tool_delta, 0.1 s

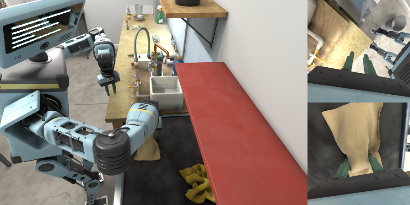R -18 732 551, -1 100 -1, -100 -1 -5, 55. L -245 646 805, 0 100 -1, -86 -1 -52, 28. Base. Camera 746, 0 67 74, 100 0 0

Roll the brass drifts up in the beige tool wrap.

R501498500500500498490 L500500500 B500500500
